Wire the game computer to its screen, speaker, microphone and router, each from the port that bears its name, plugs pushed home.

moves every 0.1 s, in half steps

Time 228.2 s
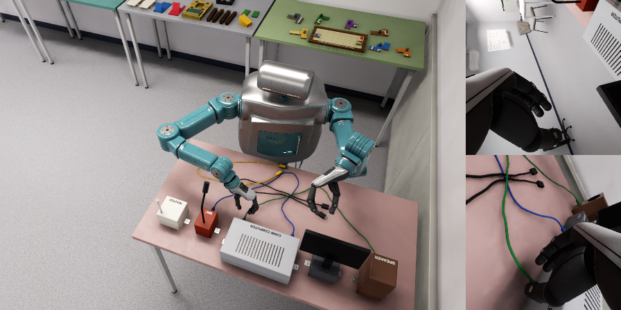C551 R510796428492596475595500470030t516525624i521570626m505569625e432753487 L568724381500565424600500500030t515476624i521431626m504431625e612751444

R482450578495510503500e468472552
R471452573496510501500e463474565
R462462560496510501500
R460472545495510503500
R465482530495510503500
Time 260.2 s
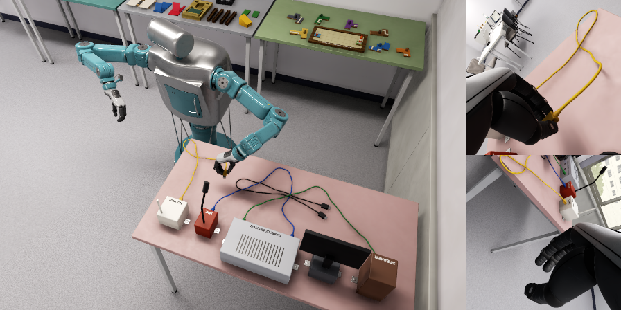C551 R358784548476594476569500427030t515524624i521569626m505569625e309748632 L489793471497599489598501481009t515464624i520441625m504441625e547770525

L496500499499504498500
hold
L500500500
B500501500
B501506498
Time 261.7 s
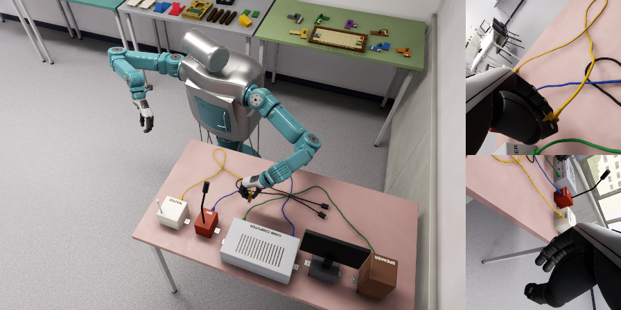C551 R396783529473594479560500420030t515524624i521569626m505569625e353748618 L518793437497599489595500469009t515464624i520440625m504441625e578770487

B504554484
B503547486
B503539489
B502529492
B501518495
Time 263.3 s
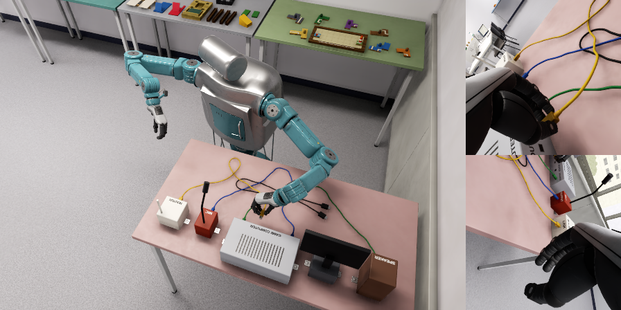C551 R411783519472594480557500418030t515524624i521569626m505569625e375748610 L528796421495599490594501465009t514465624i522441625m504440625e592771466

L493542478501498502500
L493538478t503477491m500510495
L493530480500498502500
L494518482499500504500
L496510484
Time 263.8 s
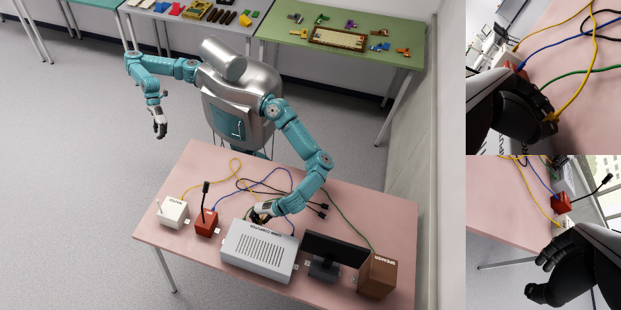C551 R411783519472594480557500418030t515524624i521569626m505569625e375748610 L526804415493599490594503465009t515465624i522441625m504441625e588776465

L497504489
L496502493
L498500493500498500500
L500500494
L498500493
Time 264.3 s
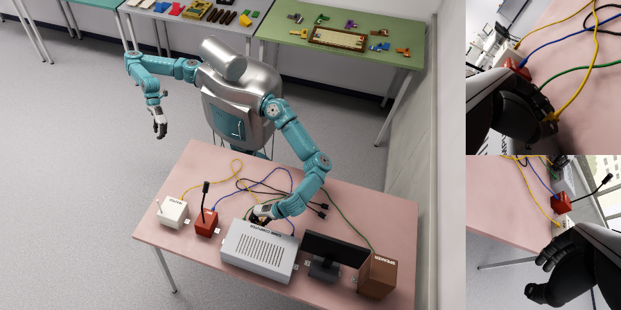C551 R411783519472594480557500418030t515524624i521569626m505569625e375748610 L526804414493599490594503466009t515465624i522441625m504441625e586777464

L498500491
hold
L498500493500500500500
hold
L499500496
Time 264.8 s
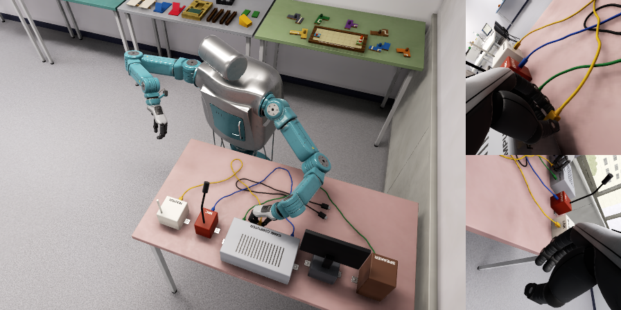C551 R411783520472594480557499418030t515524624i521569626m505569625e375748610 L525805413493599491594503466009t517464624i523440625m504442625e585777463

hold
hold
L502500500
L503500505
L504498509
L503498511
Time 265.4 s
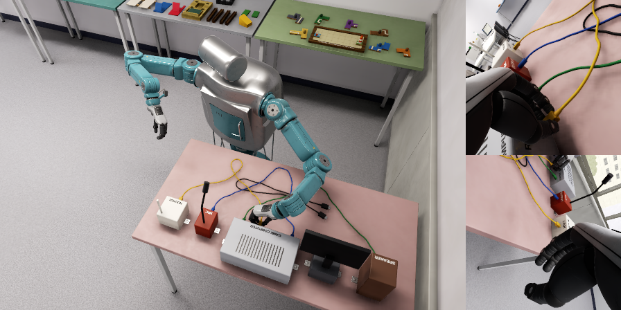C551 R411783519472594480557500418030t515524624i521569626m505569625e375748610 L526804414493599490594503466009t516465624i523440625m504441625e586776464

hold
hold
hold
Lt499477491i498515495m501509497
hold
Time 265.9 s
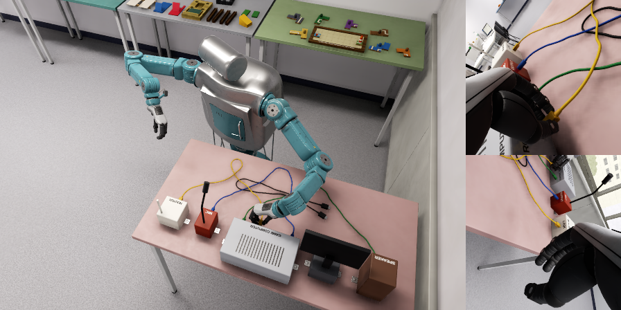C551 R411783519472594480557500418030t515524624i521569626m505569625e375748610 L526804415493599490594503466009t515464624i522441625m504441625e587776465

L500500502
hold
hold
hold
L498502501500502498500t502477491m500511495
L496502501
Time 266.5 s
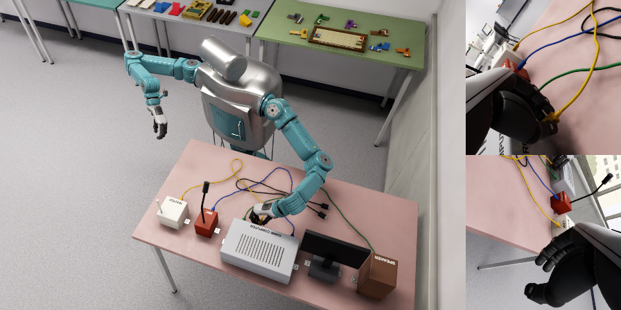C551 R411783519472594480557500418030t515524624i521569626m505569625e375748610 L526804415494599490594503465009t514465624i522441625m504440626e587776465

L495502497499502498500
L498500493
L498500493
L498500493
L498500493
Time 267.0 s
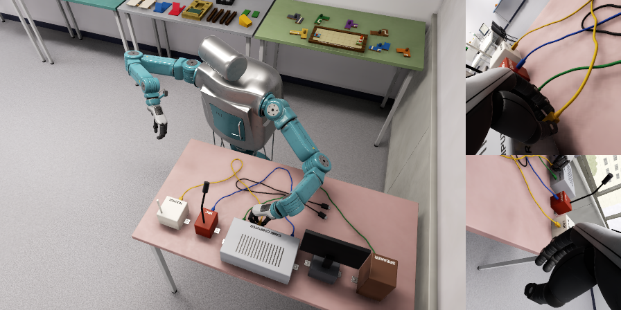C551 R411783519472594480557500418030t515524624i521569626m505569625e375748610 L525805414495599490594502465009t514465624i522441625m504441626e585777463

L498500491
hold
L498500493
hold
hold
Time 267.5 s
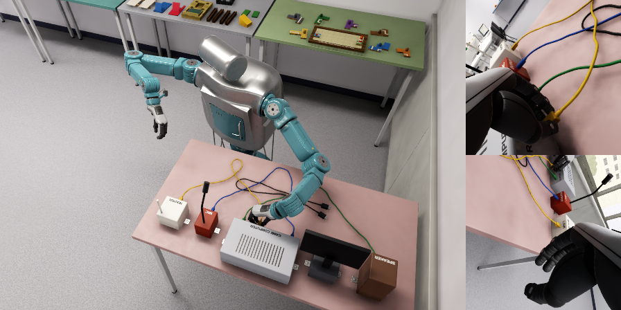C551 R411783520472594480557500418030t515524624i521569626m505569625e375748610 L525805414495599490593502464009t515465624i522441625m504441626e584777463

L500500498
L501500502
L502500507
L504500509
Lt503477491i498514494
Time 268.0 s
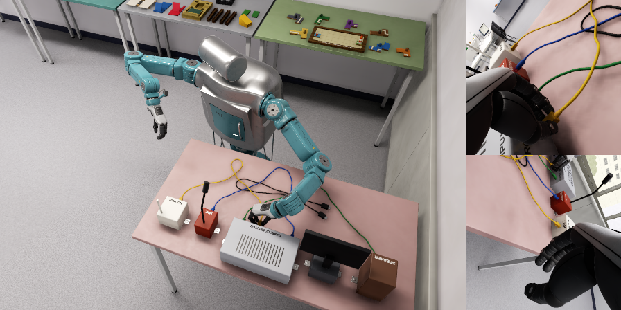C551 R411783519472594480557500418030t515524624i521569626m505569625e375748610 L525805415495599490593501465009t515465624i522441625m504441626e586777464

L501500502
hold
hold
hold
L502498499500506500500
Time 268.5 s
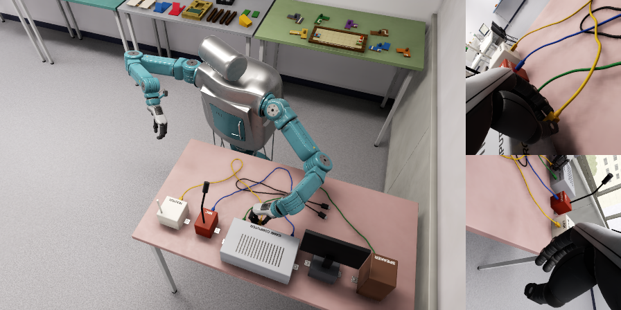C551 R411783519472594480557500418030t515524624i521569626m505569625e375748610 L525805415494599490594502465009t515465624i521441625m504441626e587777464

L504494499500512500500
L503496497500510498500
L500498494
L498500493
L498500493
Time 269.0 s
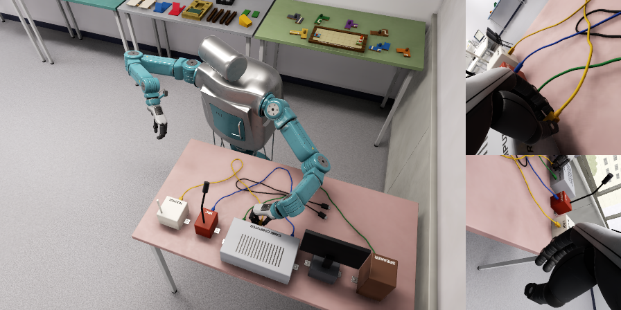C551 R411783519472594480557500418030t515524624i521569626m505569625e375748610 L526804414495599490591501459009t515465624i521441625m504442626e584776463

L498500493
L498500493
L498500493
Lt500477491m501508496
hold
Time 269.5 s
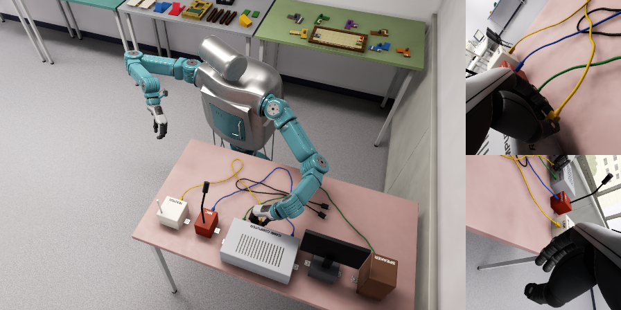C551 R411783520472594480557500418030t515524624i521569626m505569625e375748610 L525804413495599491591501459008t518465624i521440625m504443625e583776462

hold
Lt498477491i500516494
hold
L500500500
L502502509
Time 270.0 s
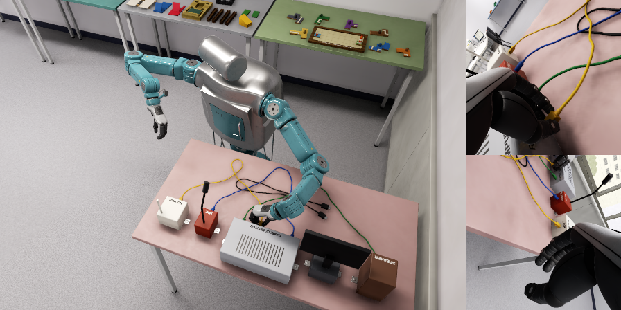C551 R411783519472594480557500418030t515524624i521569626m505569625e375748610 L525804413495599490591501459009t517465624i522441625m504442625e583776462

L503502513
L502500509
hold
hold
L500500498503498505500
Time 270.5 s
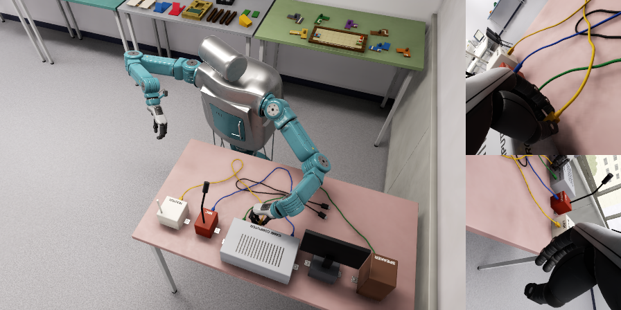C551 R411783519472594480557500418030t515524624i521569626m505569625e375748610 L526804415494599490591501459009t515465624i522441625m504441626e585776463

L502500499504496507500
L501502496502496507500
L499500496
L497500495
L497500495
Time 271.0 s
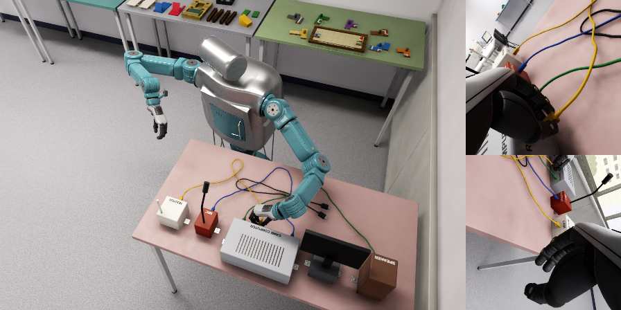C551 R411783519472594480557500418030t515524624i521569626m505569625e375748610 L525804414491599492592506461009t515465624i522441625m504441626e585777463

L498500493
L498500493
L499500496
hold
hold
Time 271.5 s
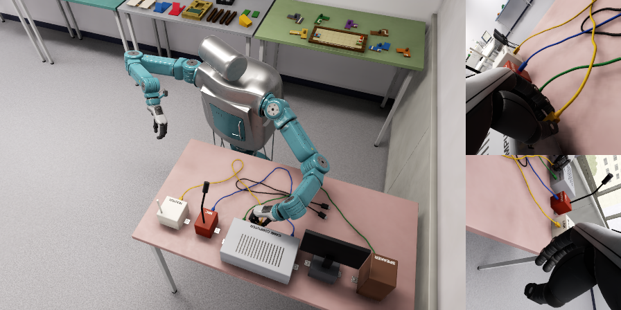C551 R411783520472594480557500418030t515524624i521569626m505569625e375748610 L525804413491599492592505461009t515465624i522441625m504441625e584777463

L494500490498494493500t503467484i497520490m501513493
L490500481497494489500t504464481i497522489m501515492
L495502480496508491500t504463480i499524488m500516492
L501502482495518495500t503463481
L498502485500504502500
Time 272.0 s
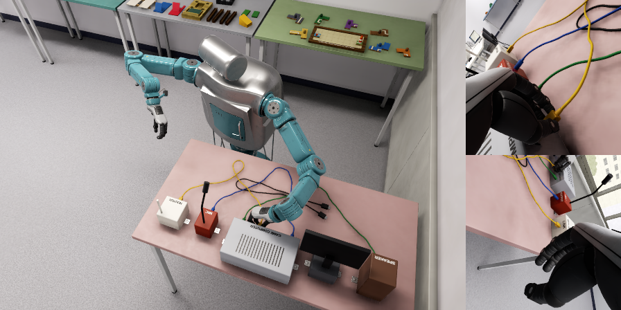C551 R411783520472594480557499418030t515524624i521569626m505569625e375748610 L524804411496599490590499456008t517464624i523441625m503442625e579776460

L495500486500484506500
L499500489500494502500
L501502488495512495500
L497502489497500495500
L494500490500482502500t504462480m501514494
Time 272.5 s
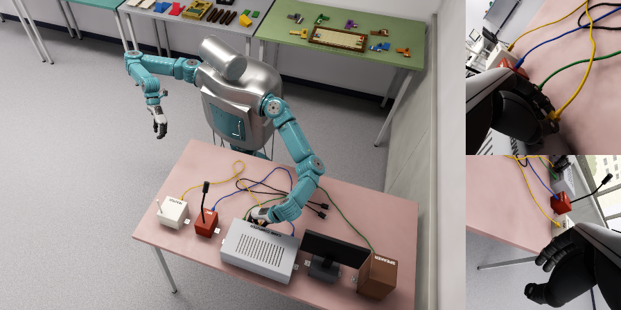C551 R411783520472594480557499418030t515524624i521569626m505569625e375748610 L524804410497600491591499459008t517464624i523442625m503442625e578776459

L499500489499492504500
L503500488500514502500
L503502488500516502500
hold
hold
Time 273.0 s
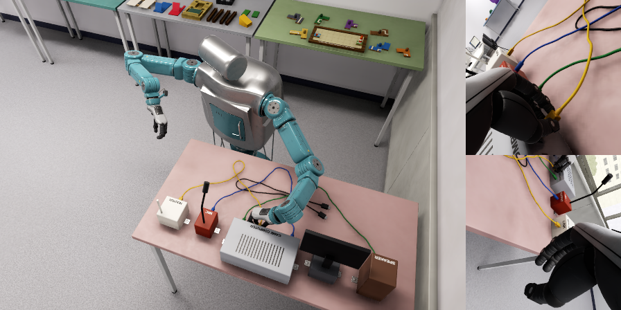C551 R411783520472594480557499418030t515524624i521569626m505569625e375748610 L524804410494599492589501454008t518464624i523441625m503442625e577776459

L500500492498498500500
hold
hold
L501500494t501471487i497519492m501511495
L501500496t500490497i499507498m500504499
L500500498t500501500i500499500m500499500
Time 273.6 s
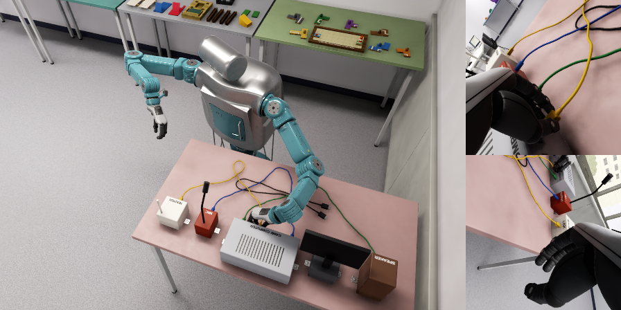C551 R411783520472594480557499418030t515524624i521569626m505569625e375748610 L524804410495599491589501454009t518464624i523440625m504441626e578776459

Lt500501500i500499500m500499500
Lt500501500i500498500m500498500
Lt500502500i500498500m500498500
Lt500502499i500498499m500497499
hold
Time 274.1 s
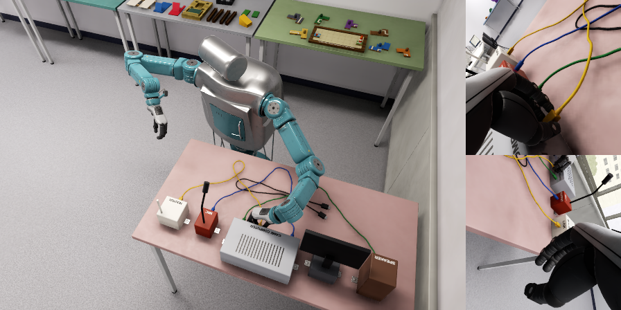C551 R411783519472594480557500418030t515524624i521569626m505569625e375748610 L524804410495599491589501454015t518468624i523437625m504439625e578776459

Lt500501500m499497500
Lt500504500i500497500m499494500
L501496502t499504501i499498501
L501492504500498500500t498505501i498498501m500493501
L502486509498490500500t498508500i498494500m501489500
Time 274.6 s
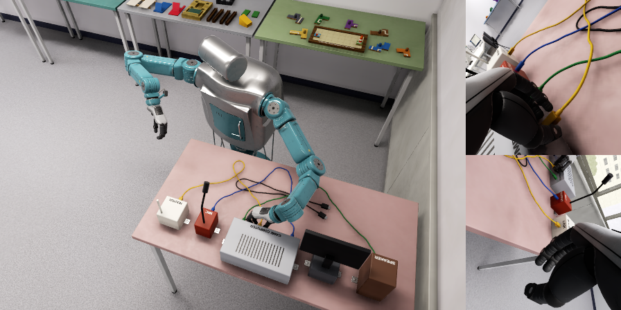C551 R411783519472594480557500418030t515524624i521569626m505569625e375748610 L525803411495599490590500456025t516473625i522434626m503432625e578776459

L507482512498482500500m501494501
L516476517498474500500m501498500
L524472520496468499500e564474531
L537470526496466501500
L546474528496466501500
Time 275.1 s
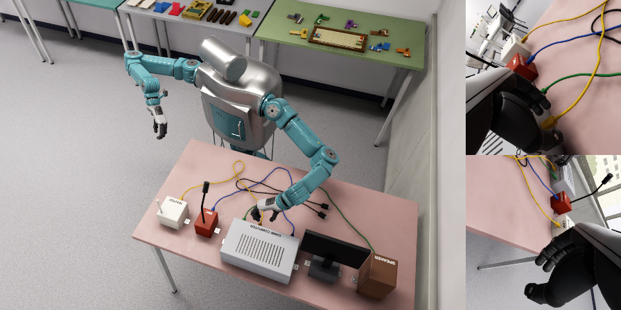C551 R411783519472594480557499418030t515524624i521569626m505569625e375748610 L531796416498599486598499481035t516478624i521428625m504427625e593771467

L543480525498472500500e570444549
L534486521498478500500e542478538
L531494516498482500500
L541496517497478497500
L555494520497470497500
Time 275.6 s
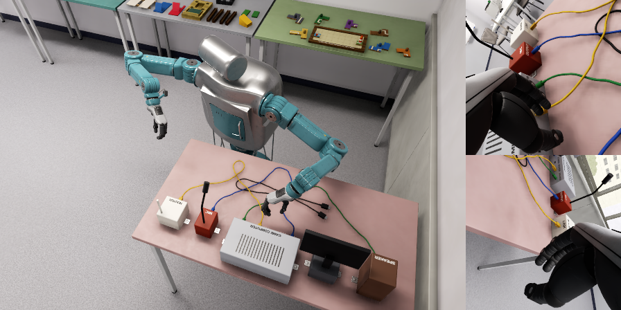C551 R411783519472594480557500418030t515524624i521569626m505569625e375748610 L542793421503598483600497503035t516478624i521428625m504428625e604770477

L562496522494466499500
L564498523492466498500e512558550
L562500522493466496500
L562502522493466496500
L562506522490466498500
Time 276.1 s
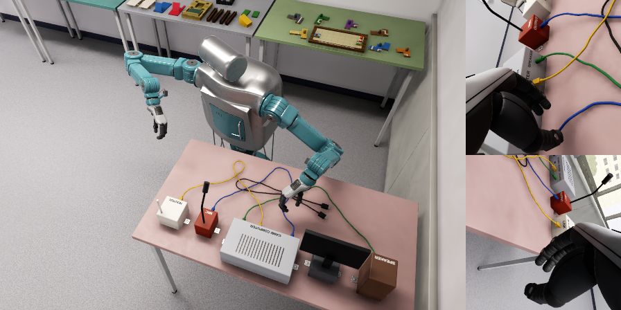C551 R411783519472594480557499418030t515524624i521569626m505569625e375748610 L559793427511597478594497534035t516478624i521428625m504428625e606786490

L562508522488466499500
L561508522487466501500
L561508522487466501500
L561510522485466500500
L561510522485466500500
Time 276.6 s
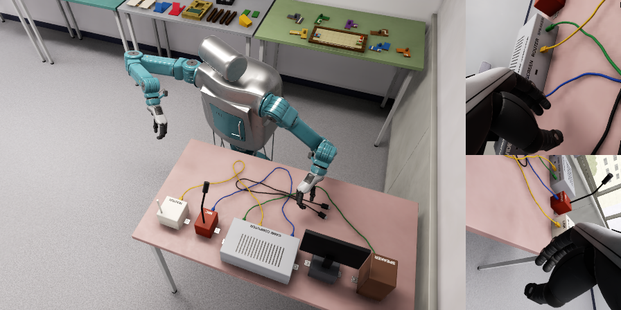C551 R411783519472594480557500418030t515524624i521569626m505569625e375748610 L575795433518594470579505562035t516478624i521428625m504428625e604798506

L561512522485466502500
L561512522483466502500
L561514522483466502500
L559514521485466502500
L553514520484466504500
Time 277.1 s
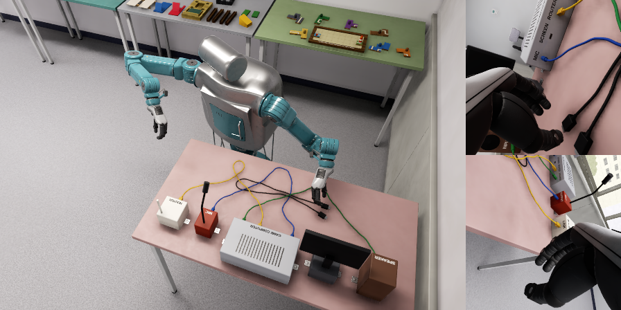C551 R411783519472594480557500418030t515524624i521569626m505569625e375748610 L592798438526589463556517581035t516478624i521428625m504428625e597809521

L545512518484466504500
L534508513486470505500
L525506508489476503500
L513504505493484502500
L505502503
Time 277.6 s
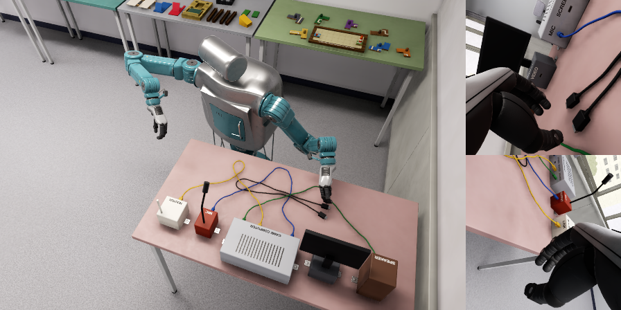C551 R411783519472594480557500418030t515524624i521569626m505569625e375748610 L599800441531587461536527589035t516478624i521428625m504428625e589815529

hold
hold
L499502498
L497504495507500504500
L494510492516502508500
L492516490525502515500
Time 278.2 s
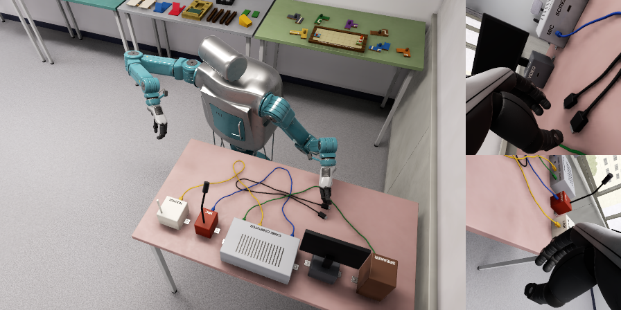C551 R411783519472594480557500418030t515524624i521569626m505569625e375748610 L598801440528590466536523590035t516478624i521428625m504428625e591814527

L493522488531502516500
L495524488533504517500
L496526491530504518500
L498522493525502515500
L499520496520502511500t500498500i500502500m500503500
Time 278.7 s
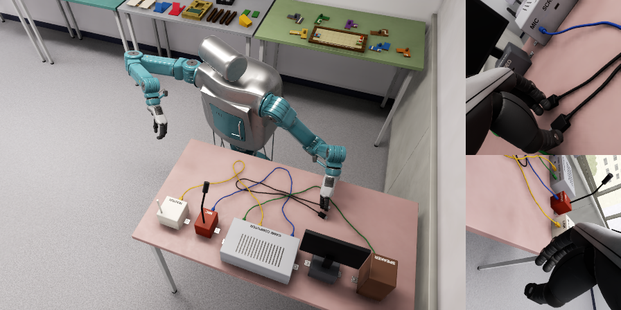C551 R411783519472594480557500418030t515524624i521569626m505569625e375748610 L596808439513599491536504593035t516478624i521428625m504428625e598808518

L500520498513502507500t500496500i500501500m500501500
L500522500t500492499i500504500m500502500
L500522500t499497500m500504500
L500518500t500497500i500502500m500502500e488512507
L500510500t500492498i500505499m500504499
